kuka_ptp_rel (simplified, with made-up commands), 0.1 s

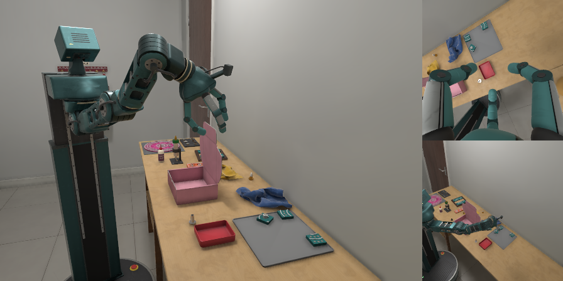R joints -5 102 29 68 -105 111, 648 207 1251, 18 43 -89, 27 -89 -37, 66, tips 0 -42 152, 36 21 152, -36 21 153. Torso joints 542. Base. Camera 1201 -224 1420, -76 57 -29, 60 80 2

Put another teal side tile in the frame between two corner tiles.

PTP_REL {A1 -0.07, A2 -0.01, A3 0.03, A4 -0.06, A5 0.02, A6 0.03}
GRIP(66.2)
SET_base({forward 29.5, left 0.5, turn_left 2.41})
